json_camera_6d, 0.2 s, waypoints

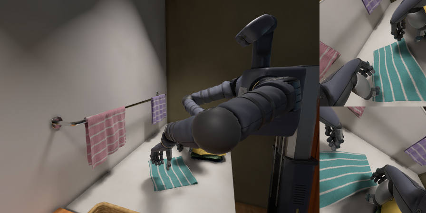R 140 248 903, 1 99 17, -82 -9 57, 42, tips 15 18 124, 21 75 126, 4 75 126, -12 76 122, -28 78 109. L 22 273 760, 5 98 18, 52 13 -84, 41, tips 15 -19 124, 21 -75 125, 4 -75 126, -12 -76 122, -28 -78 109. Base. Camera 492, -3 -98 -18
{"right": {"position": [0.140, 0.248, 0.903], "rotation": [-0.575, 0.144, -0.805, -0.818, -0.092, 0.568], "gripper": 0.042, "thumb": [0.015, 0.018, 0.124], "index": [0.021, 0.075, 0.126], "middle": [0.004, 0.075, 0.126], "ring": [-0.012, 0.076, 0.122], "little": [-0.028, 0.078, 0.109]}, "left": {"position": [0.022, 0.273, 0.760], "rotation": [0.852, -0.136, 0.506, 0.521, 0.130, -0.843], "gripper": 0.041, "thumb": [0.015, -0.019, 0.124], "index": [0.021, -0.075, 0.125], "middle": [0.004, -0.075, 0.126], "ring": [-0.012, -0.076, 0.122], "little": [-0.028, -0.078, 0.109]}, "base": [0.000, 0.000, 0.000]}

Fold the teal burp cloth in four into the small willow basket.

{"right": {"position": [0.133, 0.255, 0.892], "rotation": [-0.671, 0.122, -0.731, -0.742, -0.116, 0.661], "gripper": 0.044, "thumb": [0.015, 0.018, 0.124], "index": [0.021, 0.075, 0.126], "middle": [0.004, 0.076, 0.125], "ring": [-0.012, 0.077, 0.122], "little": [-0.028, 0.078, 0.109]}, "left": {"position": [0.005, 0.277, 0.776], "rotation": [0.919, -0.131, 0.372, 0.389, 0.147, -0.909], "gripper": 0.044, "thumb": [0.015, -0.018, 0.124], "index": [0.021, -0.076, 0.125], "middle": [0.004, -0.076, 0.125], "ring": [-0.012, -0.076, 0.122], "little": [-0.028, -0.078, 0.109]}, "base": [0.000, 0.000, 0.000]}
